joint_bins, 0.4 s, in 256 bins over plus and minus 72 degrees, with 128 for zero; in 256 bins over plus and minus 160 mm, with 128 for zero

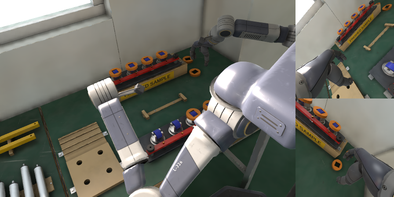R joints 34 69 -79 92 42 -77 50, 572 -112 103, -1 0 -100, 100 7 -1, 68, tips 15 5 125, 24 88 125, 6 88 126, -10 40 66, -21 39 60. L joints 92 65 -68 105 77 -80 -11, 423 399 153, 0 0 -100, -96 27 0, 66, tips 15 -6 125, 24 -87 126, 6 -88 125, -10 -40 66, -22 -39 60. Torso joints 586. Base. Camera -158 553 760, 66 -33 -68, -51 -86 -8

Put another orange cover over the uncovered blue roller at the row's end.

124 125 126 115 122 136 130 181 128 128 128 128 128 128 128 128 128 128 128 128 128 128 128 128 128 128 128 128 128 128 176 128 128 128 128 128 128 128 128 128 128 128 128 128 128 128 128 128 128 128
